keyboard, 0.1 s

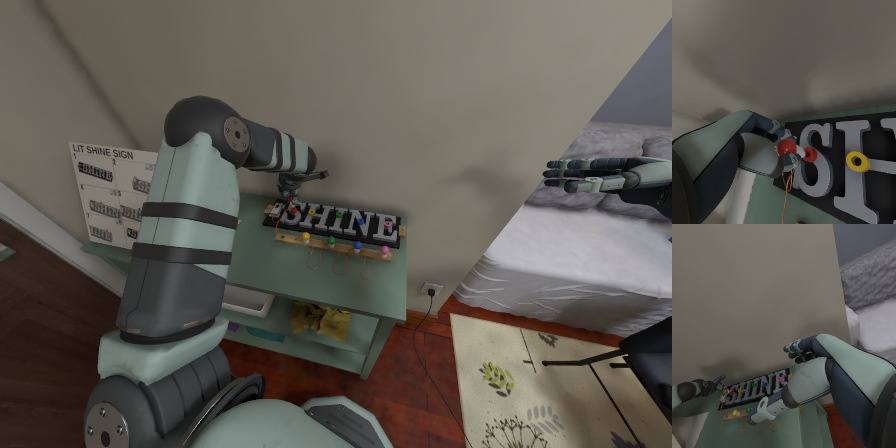R 304 172 252, -86 31 42, 50 26 83, 81, tips 13 -10 103, 18 89 104, 3 90 105, -11 90 102. L -145 478 569, -1 100 0, 56 0 -83, 10, tips 12 -27 104, 20 -50 106, 5 -51 105, -8 -36 47. Base. Camera 557, 0 72 69, 100 0 0

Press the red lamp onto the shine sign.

L> x10
